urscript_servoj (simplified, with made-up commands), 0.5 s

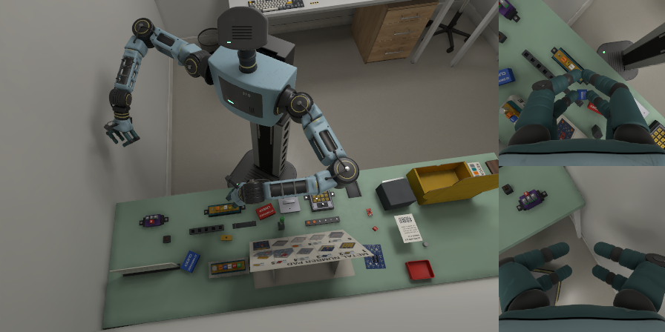R joints 26 103 -40 117 85 -39 105, 482 -421 1041, 57 9 -82, 16 -99 0, 28, tips 19 -22 109, 19 22 109, -19 22 109, -19 -22 109. L joints 66 63 -68 115 -78 75 -141, 415 149 1037, -6 -47 -88, -99 14 0, 0, tips 19 6 130, 19 -7 131, -19 -13 131, -19 14 131. Torso joints 773. Base. Camera 679 457 2055, -35 -29 -89, -54 84 -6
right: servoj([0.4550, 1.7911, -0.6957, 2.0364, 1.4855, -0.6803, 1.8340])
right: rq_move(191)
right: set_thumb([0.019, -0.022, 0.109])
right: set_index([0.019, 0.022, 0.109])
right: set_middle([-0.019, 0.022, 0.109])
right: set_ring([-0.019, -0.022, 0.109])
left: servoj([1.1546, 1.0982, -1.1946, 2.0028, -1.3598, 1.3167, -2.4523])
left: rq_move(255)
left: set_thumb([0.019, 0.006, 0.130])
left: set_index([0.019, -0.007, 0.131])
left: set_middle([-0.019, -0.013, 0.131])
left: set_ring([-0.019, 0.014, 0.131])
set_torso([0.773])
set_base([0.000, 0.000, 0.0000])

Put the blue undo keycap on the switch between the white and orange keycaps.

right: servoj([0.4530, 1.7867, -0.6928, 2.0368, 1.4761, -0.6848, 1.8408])
right: set_index([0.019, 0.023, 0.109])
left: servoj([1.1535, 1.0978, -1.1947, 1.9977, -1.3590, 1.3162, -2.4572])
left: set_thumb([0.019, 0.004, 0.129])
left: set_index([0.019, -0.004, 0.129])
left: set_middle([-0.019, -0.007, 0.129])
left: set_ring([-0.019, 0.008, 0.130])
set_base([-0.033, -0.012, -0.1692])
